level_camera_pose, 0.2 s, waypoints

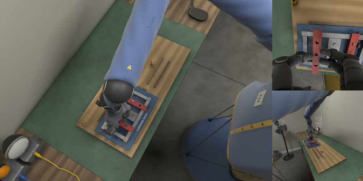R -122 917 217, -2 100 -6, 49 6 87, 16, tips 0 -23 160, 15 15 161, -15 15 161. Base. Camera 992, -5 93 37, 100 5 0
R469729304498600494549506587016t500500500i500500500m500500500 B500500500

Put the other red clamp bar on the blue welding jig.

R469729304498600494550506587001t500516491i500488494m500488494
